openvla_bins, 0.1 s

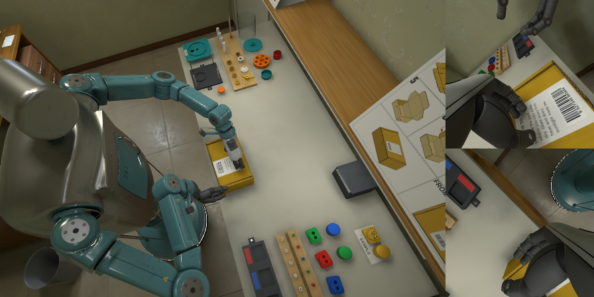R 1 156 849, 94 -15 29, -17 53 83, 38, tips 15 20 125, 21 73 125, 4 73 125. L 50 54 989, 13 46 88, -46 -76 46, 31, tips 14 -24 124, 21 -70 125, 4 -69 125. Base. Camera 993, -13 -45 -88

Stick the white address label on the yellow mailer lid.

128 128 128 128 128 128 99 128 128 128 128 128 128 128 128 128 128 128 128 128 128 128 41 128 124 127 128 130 127 128 129 128 128 128 128
